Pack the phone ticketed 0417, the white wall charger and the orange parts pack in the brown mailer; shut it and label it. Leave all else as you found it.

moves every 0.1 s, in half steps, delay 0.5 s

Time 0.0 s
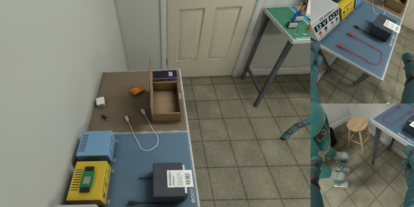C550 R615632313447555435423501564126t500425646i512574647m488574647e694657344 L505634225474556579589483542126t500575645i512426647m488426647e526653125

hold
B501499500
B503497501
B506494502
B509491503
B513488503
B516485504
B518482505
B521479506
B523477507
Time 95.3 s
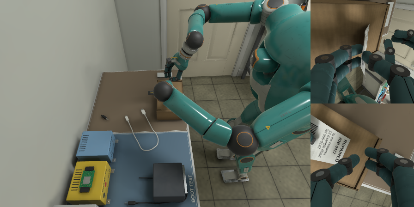C550 R516660428456590506456473586008t500487645i512512647m488512647e562615495 L516665407516571569498431572000t500507645i512494646m488494646e566632320

R502524495 Lt500498499i500501499m500501499
R501518497 Lt500501500i500499500m500499500
Lt500502500i500498500m500498500
Rt500497502 Lt500503500i500497500m500497500
Rt500495502 Lt500504500i500495500m500496500
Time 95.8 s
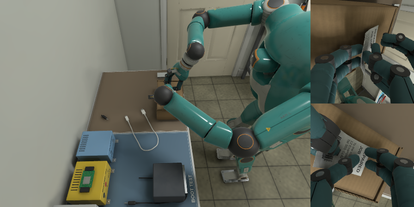C550 R516667418455589505456473585008t500487645i512512647m488512647e560619488 L516668405515571569497431572000t500507645i512494646m488494646e566632320

Rt500494503 Lt500506500i500494500m500493500
Rt500493503 Lt500505500m500492500
Rt500492504 Lt500504500i500496501m500493500
Rt500491504 Lm500495500
hold
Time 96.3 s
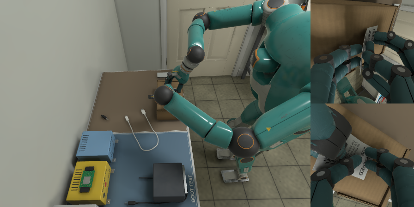C550 R516669417455589504455473585004t500491644i512512647m488512646e560620487 L516668405515571569497431572001t500510645i512491646m488491646e566632320

R499510503t500490504
Rt500490504 Lm500499500
Rt500489504 Lm500501500
R499512503
R501514502t500488504
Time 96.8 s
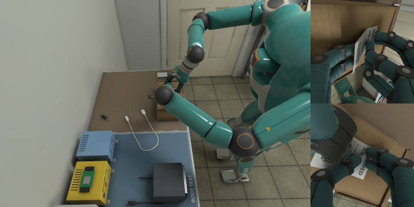C550 R516669417455589504456473585005t500490644i512512647m488512646e560620487 L516668406515571569497431572015t500516645i512485647m488483647e566632320

Rt500488504 L498498496m500501500
Rt500487504 Lm500501500
Rt500486505 L499498494m500502500
L499498494
Rt500485505 L498498492
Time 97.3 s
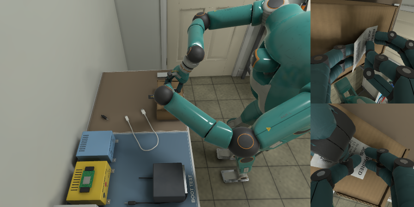C550 R516669417455589504456473585005t500490644i512512647m488512646e560620487 L516668405515571569497431572015t500516645i512485647m488483647e566632320

L498498492m500501499
Rt500485505 L499498494
Rt500484505 L498498496
L498498496
Rt500483505 L499498494
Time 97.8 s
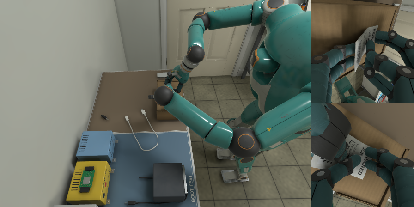C550 R516668418455589504456473586006t500489644i512512647m488512646e560620488 L516668405515571569497431572014t500516645i512485647m488484647e566632319

L498498492
R500516500t500483505 L498500492
Rt500483505 L498500492
L498498492
Rt500483505 L497498490
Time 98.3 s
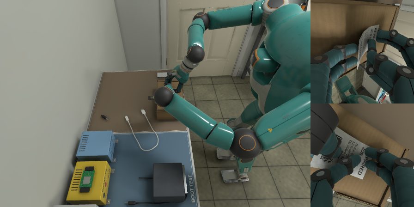C550 R516668418455589505456473586006t500489645i512512647m488512646e560620488 L516667403515571569497431572014t500516645i512485647m488485646e567632318

L499498489
L500498487
L499496485
L498496483
L497496481
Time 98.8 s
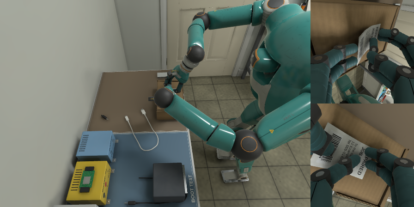C550 R515668418455589505456473586006t500488645i512512647m488512646e560620488 L516666401515571569497431572014t500516645i512485647m488485646e567632316

L498496479
L499496480
L497498486
hold
hold
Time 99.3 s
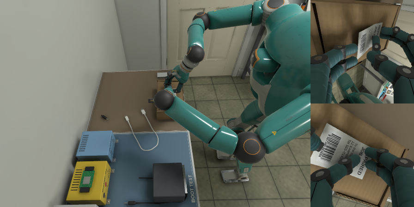C550 R515668418455589505456473586007t500488645i512512647m488512646e560620488 L517665397515571568497431572014t500516645i512485647m488485646e568631314

hold
Rt500483505
hold
L497502499
hold
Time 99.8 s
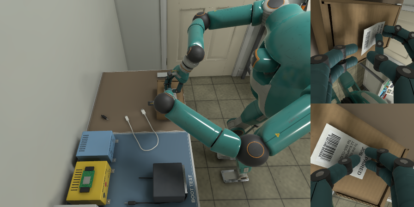C550 R515668418455589505456473586007t500488645i512512647m488512646e560620488 L516665393515571569497431572014t500516645i512485647m488485646e569630312

hold
hold
R499504498 L499490494t500508500i500492499m500492500
R494492497 L504476486t500517500i500484499m500483500
R479494491 L522462470t500522500i500478500m500478500
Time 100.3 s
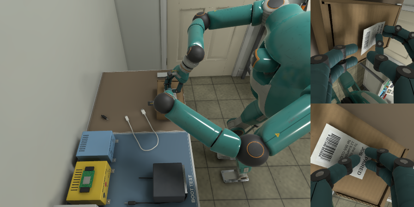C550 R515668418455589505456473586007t500488645i512512647m488512646e560620488 L516665393515571568497431572014t500516645i512485647m488485646e569630312

R467502486t500491502 L543456454
R474514489t500496501 L553454442m500490500
R488522495t500499501 L556454443
R496524502t500501501 L553456446
R497520504t500501501 L546458450
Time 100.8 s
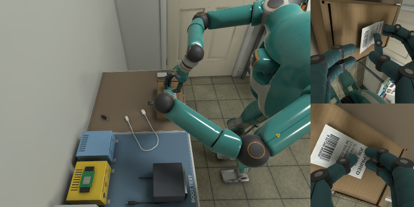C550 R514667417455589505455473585016t500479648i512512647m488512646e559618486 L517661391515571568497431572033t500526646i512476646m488476646e570628308

R496510505t500501500 L534468461499502498500
R495500503t500501500 L522480477
R496498484t500502500 L509492491
R497496461t500504499 L501498497500500500500
R500498450t500504498
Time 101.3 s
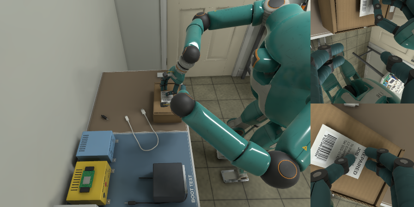C550 R511667415455589503455474585014t500481647i512512647m488512646e559618484 L532648377515571569497431572059t500539646i512462647m488463646e582623291

R499506455
R499514473t500502499
R500518491
R500514500
hold
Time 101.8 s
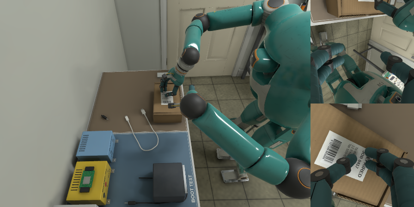C550 R510667409455589505455473585011t500484647i512512647m488512646e557618477 L536644372515571568497431573059t500539645i512462647m488462646e584621288

R500502504
R505492504
R520492503t500497501e502506504
R532498501t500499500
R525510500
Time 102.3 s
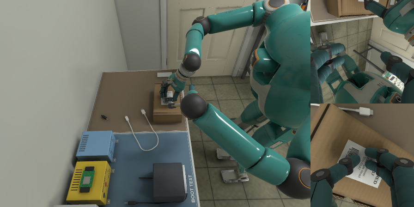C550 R510668404455589504455473585006t500489645i512512647m488512646e557618473 L536644372515571568497431573059t500539645i512462647m488462646e584621288

R509518500
hold
Rt500499501
R499500503
R504490503
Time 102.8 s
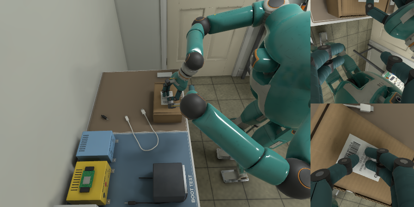C550 R514667404455589505455473585009t500486646i512512647m488512646e558620474 L536644372515571568497431573059t500539645i512462647m488462646e584621288

R519490501t500498501
R530498500
R523510501
R509516500
R502514499
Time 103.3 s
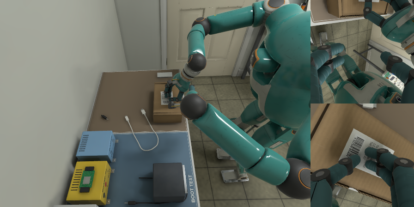C550 R515668404455589505455473585007t500488645i512512647m488512646e558620474 L536644372515571568496431573059t500539645i512462647m488462646e584621288

R500508500
R500498504
R499488510
R498486526
R500490543
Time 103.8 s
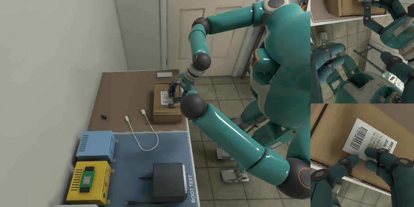C550 R520669404455589505455473585007t500488645i512512647m488512646e558621475 L536644372515571568497431573059t500539645i512462647m488462646e584621288

R501500549
R500506543
R500514525
R500518509
R500514500
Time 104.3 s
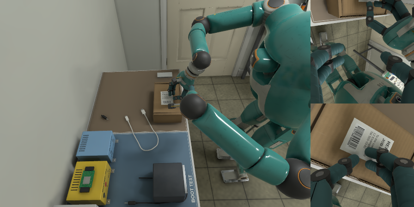C550 R520667408455589505455473585008t500487646i512512647m488512646e558619480 L536644372515571568497431573059t500539645i512462647m488462646e584621288

R498506501
R499492503t500499501
R500476509t500494501i500504500m500504500
R509456529t500486500i500513500m500513500
R519446551t500479500i500521500m500521500
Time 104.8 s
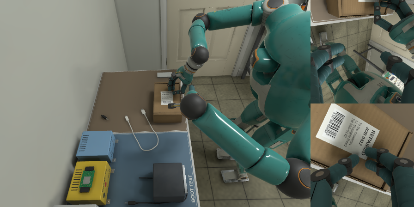C550 R520669415455589504455473585007t500488645i512512647m488512646e560620486 L536644372515571568497431573059t500539645i512462647m488462646e584621288

R526442570t500478500i500523500m500523500
R530442577i500516500m500516500
R528444578
R527448572e531474565
R520460555
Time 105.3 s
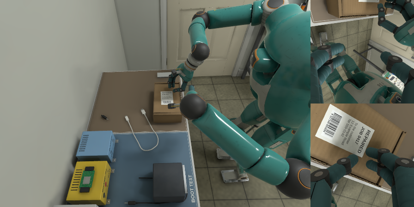C550 R521662420455589505455473585022t500479646i512518647m488518647e561616492 L535644372515571568497431573059t500539645i512462647m488462646e584621288

R513476536
R507488517
hold
R500500500
hold
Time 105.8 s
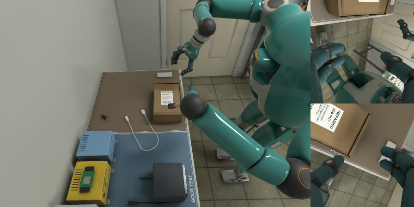C550 R529647439455589505455473585059t500461646i512537647m488537647e568608511 L536644372515571568496431573059t500539645i512462647m488462646e584621288

hold
hold
hold
L503500501
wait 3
R494506489t500509500i500491500m500492500
R490512478t500512500i500488500m500488500
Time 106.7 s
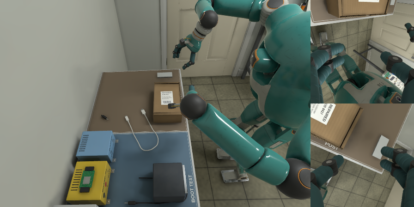C550 R531645443455589505455473585059t500461646i512538647m488537647e569607513 L536644372515571568497431573059t500539645i512462647m488462646e584621288

R488516470t500512500i500488500m500488500
R486518466t500513500i500487500m500488500
R486520465t500513500i500487500m500488500
R485520463t500513500i500487500m500488500
R485520463t500503499i500497499m500498499
R486520465t500508497i500493498m500494498
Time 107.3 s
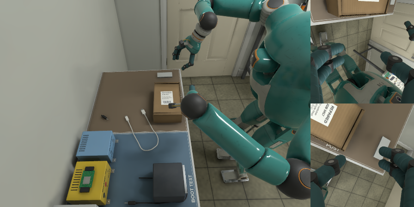C550 R529646440455589505455473585044t500469646i512530647m488530647e567608509 L536644372515571568496431573059t500539645i512462647m488462646e584621288

R487520464t500502499i500498499m500499499
R487518464t500508498i500493499m500494499
R486518465t500511496i500491497m500491498
R486520465t500514494i500489496m500489496
R485520463t500496502i500502501m500503501
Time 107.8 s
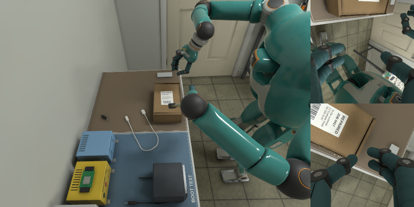C550 R525652430455589505455473585015t500484645i512515647m488517646e563612499 L536644372515571568497431573059t500539645i512462647m488462646e584621288

R486520465m500504503
R486520466
R487520468
R488522474
R491522482
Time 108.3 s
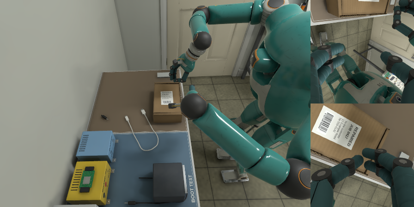C550 R521657420455589505455473585000t500497641i512506644m488507643e559614489 L536644372515571568497431573059t500539645i512462647m488462646e584621288

R492520489
R494520494
R498526496
R499530498
R500520500
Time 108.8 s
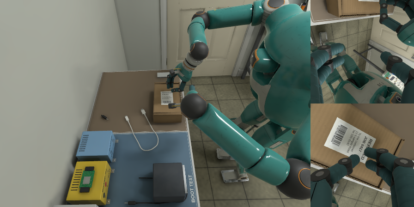C550 R517663412455589505455473585007t500487645i512511646m488512647e558617482 L536644372515571568497431573059t500539645i512462647m488462646e584621288

R499506503
R499490503t500497502
R497476499
R498474479
R501486459
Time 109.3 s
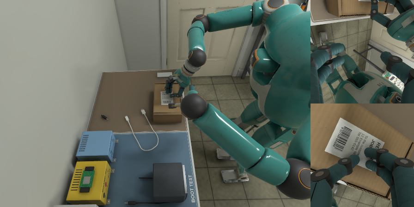C550 R516669410455589505455473585006t500489644i512511646m488512647e559620480 L536644372515571568497431573059t500539645i512462647m488462646e584621288

R502500449t500501500
R501510452
R500522470
R500526491
R500518500
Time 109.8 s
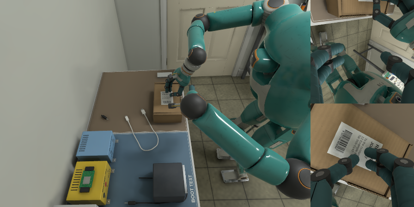C550 R516665407455589505455473585009t500486646i512511646m488512647e557618476 L536644372515571568497431573059t500539645i512462647m488462646e584621288

R501508502t500499500
R500492504
R500478504t500497501
R498480501 L500498500
R500492500t500499500
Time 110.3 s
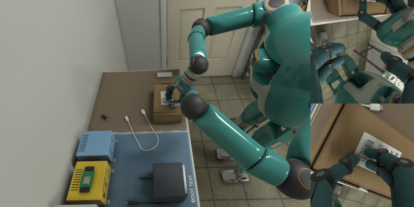C550 R516668399455589505455473585006t500488645i512511646m488512647e557619469 L536644372515571568497431573059t500539645i512462647m488462646e584621288

hold
hold
R479502502
R462506505
R472516504
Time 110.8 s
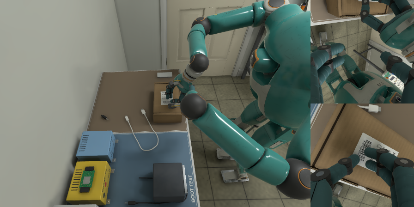C550 R516666399455589505455473585008t500487646i512511646m488512647e557618470 L536644372515571568497431573059t500539645i512462647m488462646e584621288

R490526503e505518497
R500520500
R501508502
R499494503
R496480505t500497502
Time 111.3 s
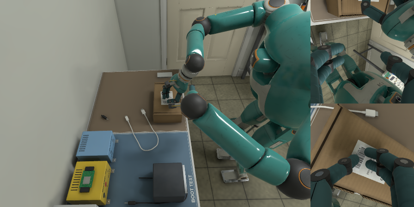C550 R511667400455589505456473585008t500487645i512511646m488512647e557617469 L536644372515571568497431573059t500539645i512462647m488462646e584621288

R480482501
R468496499t500500501 L500498500
R474516498t500501500
R491526500
R500518500
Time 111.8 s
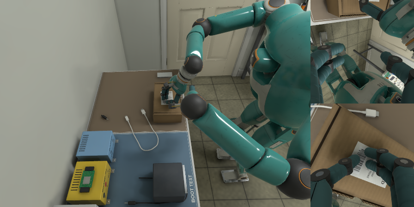C550 R511667400455589505455473585008t500487645i512511646m488512647e557618469 L536644372516571568496431573059t500539645i512462647m488462646e584621288

hold
R500496504t500497501
R499482507t500496502
R499478523
R499484541t500499500
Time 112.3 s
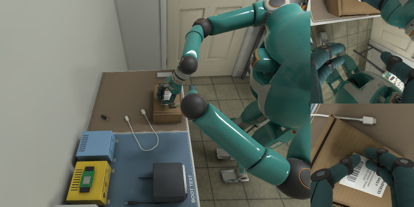C550 R506668399455589504455473585005t500489645i512511646m488512647e557618468 L536644372515571568497431573059t500539645i512462647m488462646e584621288

R501500552
R501510549t500501499
R500522530
R500528509
R502518499
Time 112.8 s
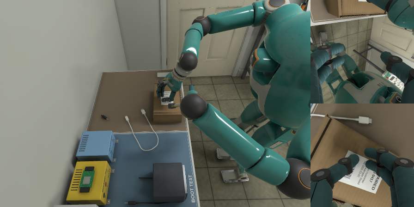C550 R506665405455589505455473585009t500486646i512511646m488512647e557616472 L536644372515571568497431573059t500539645i512462647m488462646e584621288

R501510502t500498501
R499496503
R501480506t500491502i500505500m500504499
R514460517t500481502i500514501m500513500e501488518
R532446530t500478500i500521500m500521500
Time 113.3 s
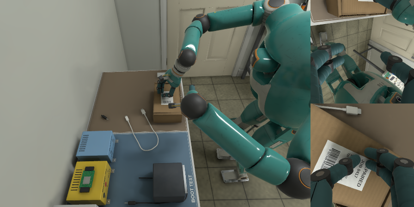C550 R506668411455589504455473585005t500490644i512511646m488512647e558618479 L536644372515571568497431573059t500539645i512462647m488462646e584621288

R548446547t500479499i500522500m500522500
R556446558t500487499i500516500
R560446561
R558450557
R546462543
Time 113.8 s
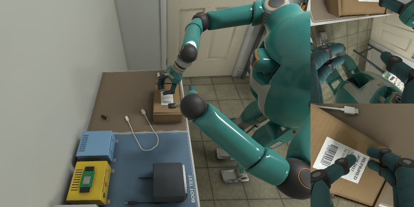C550 R510661415455589505455473585031t500474646i512522647m488522647e558615483 L536644372515571568497431573059t500539645i512462647m488462646e584621288

R530476530
R514488513
hold
hold
hold
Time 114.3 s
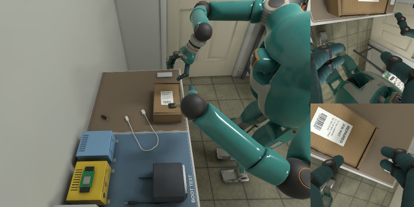C550 R525648429455589504455473585059t500461645i512538647m488538646e563609499 L536644372515571568497431573059t500539645i512462647m488462646e584621288

hold
hold
hold
hold
hold
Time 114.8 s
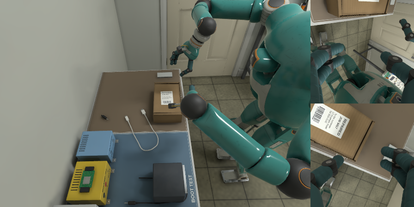C550 R526646431455589505455473585060t500461645i512538647m488538646e563608501 L536644372515571568496431573059t500539645i512462647m488462646e584621288

hold
hold
hold
hold
hold
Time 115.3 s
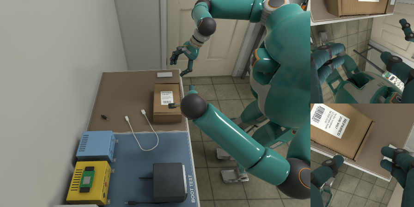C550 R526646431455589505455473585060t500461645i512538647m488538646e563608501 L536644372515571568497431573059t500539645i512462647m488462646e584621288

done
